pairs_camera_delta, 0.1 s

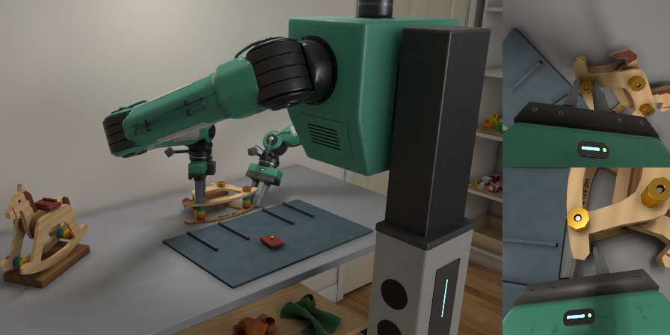R 11 112 1791, -34 93 -17, -82 -20 54, 27. L -153 90 1646, -2 95 31, 13 -30 94, 25. Base. Camera 673, 2 -95 -31

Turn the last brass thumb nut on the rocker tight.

R: position x=+0 y=+0 z=+0 grip=-1 | L: position x=+0 y=+1 z=+0 rotation rx=-0.3 ry=+15.7 rz=+5.0 grip=-6 | base forward=+0 left=+0 turn_left=+0.0
